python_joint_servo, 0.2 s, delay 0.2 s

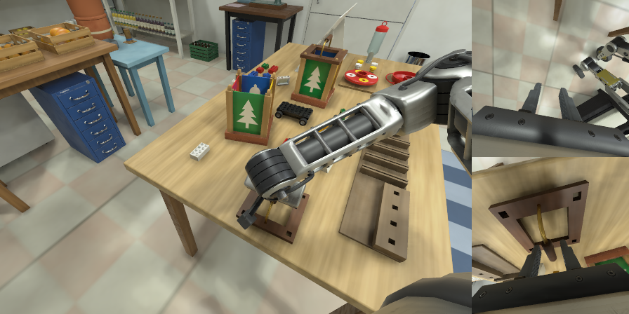R joints 87 45 -115 130 -130 93 -40, 366 -226 835, 33 -37 -87, 75 66 0, 38. L joints 108 77 -96 114 -82 98 -14, 370 350 1002, 0 0 -100, -78 -63 0, 36. Torso joints 387. Base. Head -20 45. Camera 116 -28 1262, 67 -24 -71, -34 -94 0
right.servo_j([1.515, 0.777, -2.015, 2.260, -2.266, 1.625, -0.693])
right.gripper.move(0.038)
left.servo_j([1.880, 1.351, -1.673, 1.996, -1.426, 1.718, -0.237])
left.gripper.move(0.036)
torso.move(0.387)
base.move(0.000, 0.000, 0.000)
head.move(-0.350, 0.784)

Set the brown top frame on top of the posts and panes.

right.servo_j([1.515, 0.776, -2.014, 2.261, -2.265, 1.626, -0.692])
right.gripper.move(0.009)
